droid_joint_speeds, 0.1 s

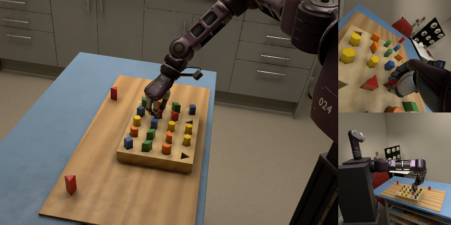R joints 84 101 -129 98 139 -19 -77, 293 -452 65, 1 -2 -100, 89 45 0, 8, tips 13 27 104, 21 47 105, 5 49 105, -8 35 48, -18 35 43. Torso joints 774. Base. Camera 607 353 675, -33 -75 -58, -93 35 8

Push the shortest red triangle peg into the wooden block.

[-0.06, 0.03, 0.09, 0.04, -0.07, -0.01, 0.07, 0.85, 0.001, -0.021, 0.000, -0.001, 0.016, 0.001, 0.008, 0.021, 0.000, 0.000, 0.000, 0.000, 0.000, 0.000, 0.000, 0.000, 0.000, 0.000, 0.00]
